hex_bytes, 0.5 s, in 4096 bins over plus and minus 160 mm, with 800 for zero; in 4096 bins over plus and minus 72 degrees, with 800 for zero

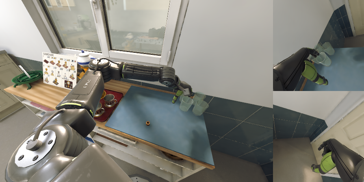R 544 251 -96, 0 100 -1, 91 0 41, 38, tips 15 10 124, 15 84 125, 6 43 74, -10 40 66, -22 39 60. L 266 390 398, 16 98 7, -91 17 -38, 91, tips 15 6 124, 24 -99 125, 6 -100 126, -10 -40 66, -21 -39 60. Base. Head 37 40. Camera 553, 0 64 76, 100 0 0

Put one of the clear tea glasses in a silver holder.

7FE8068038008008009A5800800800800800800800800800800800800800800800A23214A4781D81C88F0D1800800800800800800800800800800800800800800800800800800800800
